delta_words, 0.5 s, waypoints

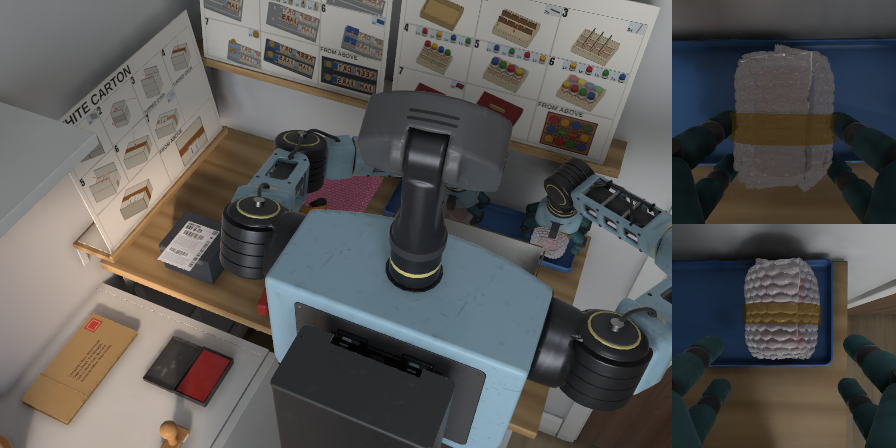R 431 1042 929, 14 94 31, 91 0 -42, 85, tips 19 -51 131, 19 50 132, -19 50 131, -19 -50 131. L 255 1070 1026, 16 94 30, 90 -1 -44, 60, tips 18 38 130, 19 -39 131, -19 -41 131, -19 39 131. Base. Camera 1993, -1 74 68, 100 1 0

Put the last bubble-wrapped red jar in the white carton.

R right 3 down 12 away 9 cw 1 open 1t500500501i500500500m500500500r500499500 L left 42 up 82 near 90 cw 1 close 15t500466490i500552478m500554477r500448477 B500500500
